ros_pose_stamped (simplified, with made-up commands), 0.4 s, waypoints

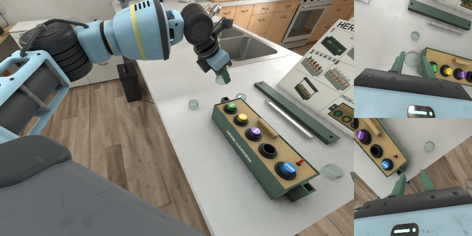R 422 -241 1069, 24 12 -96, 38 -93 -2, 38. L 653 93 1061, 44 -38 -81, -65 -76 0, 41. Base. Head 26 47. Camera 170 34 1343, 61 30 -73, 43 -90 0
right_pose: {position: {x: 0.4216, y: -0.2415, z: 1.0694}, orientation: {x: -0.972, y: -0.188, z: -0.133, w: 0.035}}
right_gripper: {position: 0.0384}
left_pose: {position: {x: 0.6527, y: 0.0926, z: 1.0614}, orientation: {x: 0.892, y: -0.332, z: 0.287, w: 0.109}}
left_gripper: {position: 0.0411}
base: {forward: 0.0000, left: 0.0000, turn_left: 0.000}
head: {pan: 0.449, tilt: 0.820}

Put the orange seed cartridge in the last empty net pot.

right_pose: {position: {x: 0.4219, y: -0.2408, z: 1.0690}, orientation: {x: -0.972, y: -0.189, z: -0.133, w: 0.035}}
left_pose: {position: {x: 0.6533, y: 0.0940, z: 1.0605}, orientation: {x: 0.894, y: -0.325, z: 0.288, w: 0.107}}
left_gripper: {position: 0.0314}
base: {forward: -0.0130, left: -0.0388, turn_left: 0.088}
head: {pan: 0.446, tilt: 0.819}
